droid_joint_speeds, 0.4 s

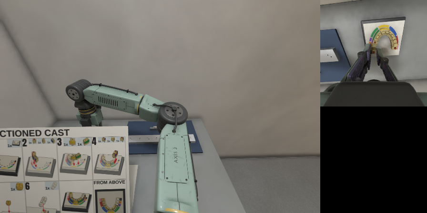R joints 2 99 -81 88 99 -99 -97, 636 373 63, 0 0 -100, -7 100 0, 14. Torso joints 617. Base. Camera 244 12 518, 83 12 -54, 14 -99 0

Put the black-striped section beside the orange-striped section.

[0.00, -0.03, -0.02, 0.01, -0.03, 0.02, 0.00, 0.94, 0.000, 0.000, 0.000, 0.000]
